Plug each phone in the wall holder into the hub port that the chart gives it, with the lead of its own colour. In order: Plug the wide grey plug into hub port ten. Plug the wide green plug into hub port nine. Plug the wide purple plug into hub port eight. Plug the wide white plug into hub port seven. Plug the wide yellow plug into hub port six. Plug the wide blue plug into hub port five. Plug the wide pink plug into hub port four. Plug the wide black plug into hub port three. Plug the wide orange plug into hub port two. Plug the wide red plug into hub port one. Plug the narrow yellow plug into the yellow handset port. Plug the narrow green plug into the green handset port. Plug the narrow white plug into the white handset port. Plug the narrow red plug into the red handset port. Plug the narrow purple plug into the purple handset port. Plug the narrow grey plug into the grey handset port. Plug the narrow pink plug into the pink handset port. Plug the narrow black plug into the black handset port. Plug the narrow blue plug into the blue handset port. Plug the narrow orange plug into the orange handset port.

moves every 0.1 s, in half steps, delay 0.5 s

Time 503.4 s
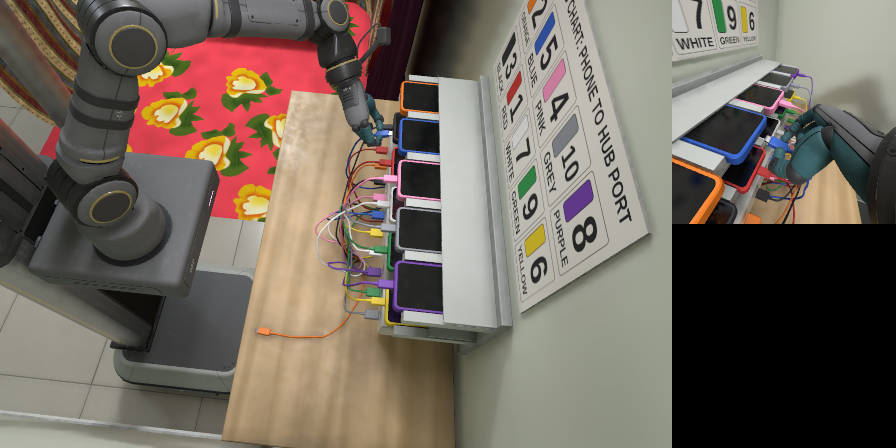C563 R524650369560579490484499401003t515527590i515548591m506537553e434592361

R516502495502498524500
R510500495502498518500
hold
hold
R501500498
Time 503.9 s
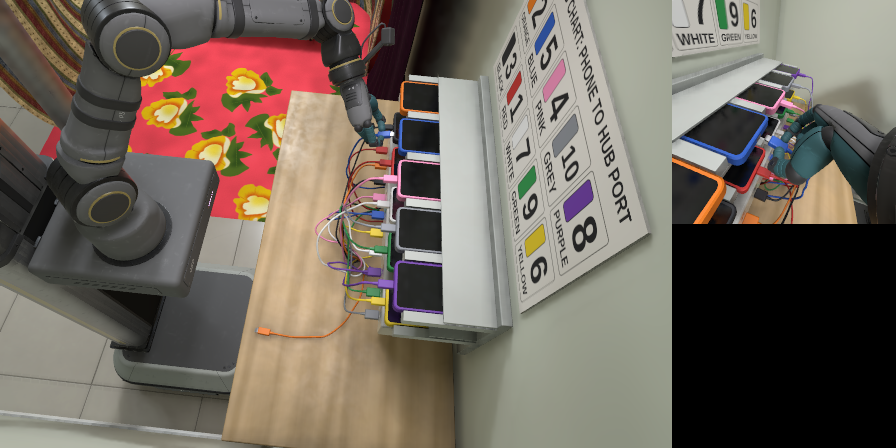C563 R525650369556582490484499401003t515527590i515548591m506537553e435593361

hold
hold
hold
hold
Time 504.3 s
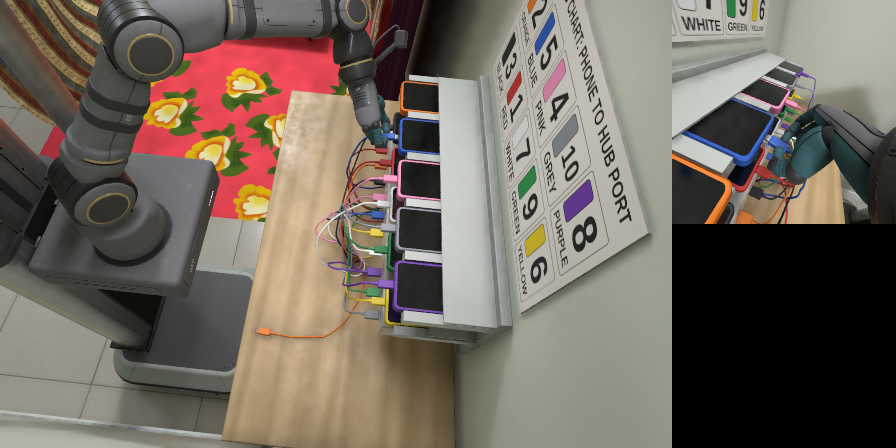C563 R527651368548587491485499401003t516527590i515548591m506537553e439595361

hold
R499498496
hold
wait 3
R500500500500500506500
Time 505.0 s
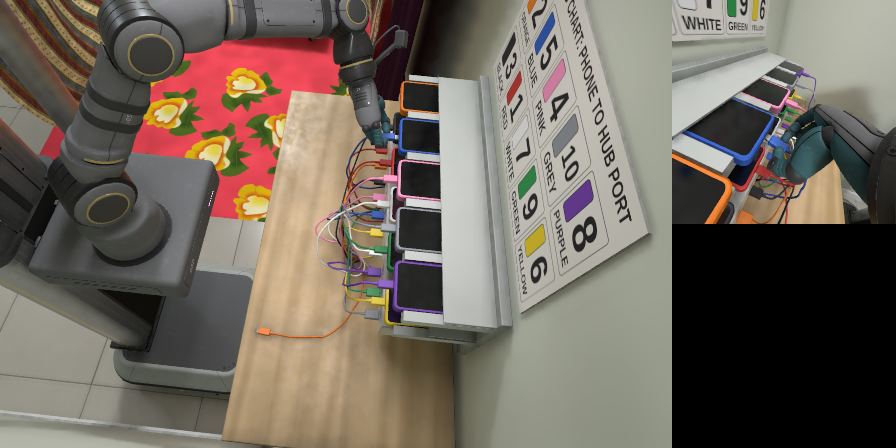C563 R527651369548587491485499401003t516527590i515548592m506537553e439595361

R498500499500500513500
R498500499500500517500
R499500497500500519500
R499500497
hold
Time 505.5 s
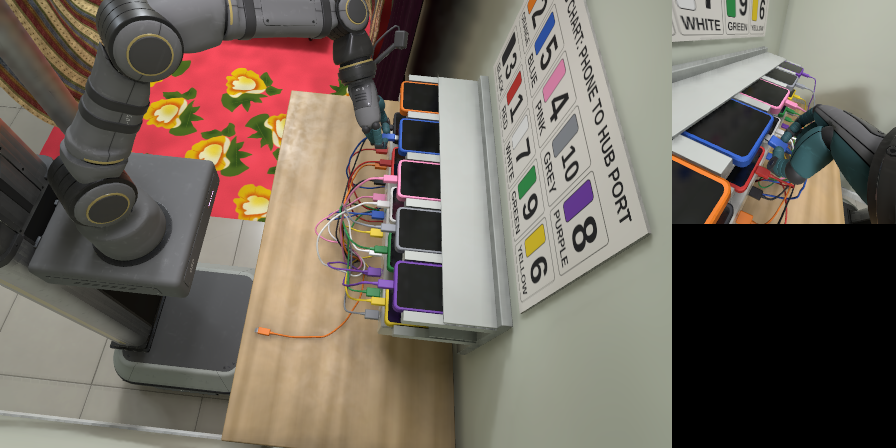C563 R527651368548587491485499401003t516527590i515548592m506537553e439595361

R499498497501500503500
hold
R501498498
hold
